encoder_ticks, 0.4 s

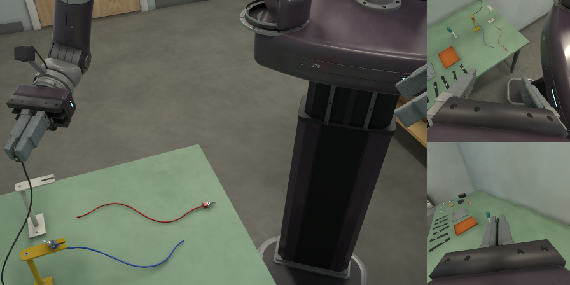R joints 67 51 29 85 -75 -75 -165, 429 -534 1152, 98 8 -19, 7 -100 -1, 7. L joints 1 -7 26 140 74 45 13, 274 41 1248, 9 -68 -73, -97 10 -21, 94. Torso joints 931. Camera 864 -91 1638, -72 -20 -66, -26 97 0
2815,2628,2381,3010,1193,1195,175,7,2063,1966,2341,3645,2889,2559,2194,94,931

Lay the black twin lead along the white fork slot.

2881,2788,2337,2859,979,1152,217,0,2063,1967,2341,3644,2888,2559,2195,94,931
